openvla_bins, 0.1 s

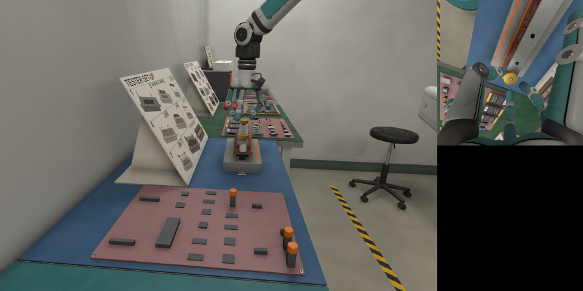R 88 -105 936, -2 95 32, -83 -19 52, 37, tips 0 -27 147, 113 -37 129, 15 21 146, -16 21 146, -113 -37 129. Camera 322, 2 -95 -32

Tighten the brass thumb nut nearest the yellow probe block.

128 132 129 127 128 127 60 128 128 128 128 128 128 128 128 128 128 128 128 128 128 128
